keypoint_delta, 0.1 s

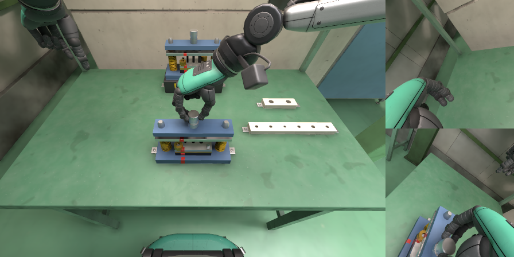R 3 289 272, -1 100 -1, -99 -1 12, 20, tips 16 29 124, 24 64 126, 6 64 126, -10 40 59, -21 40 53. L -284 204 385, -1 100 -1, 71 0 -71, 62, tips 15 -8 124, 23 -85 125, 6 -86 126, -10 -40 66, -21 -39 60. Base. Head 0 44. Camera 464, 0 78 62, 100 0 0

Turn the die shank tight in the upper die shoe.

R499497498481501497515500511t502520494i498489496m500488495r500501499l500500499 L500500500502499497496499504t500501501i500500500m500500500r500500500l500500500 B500500500
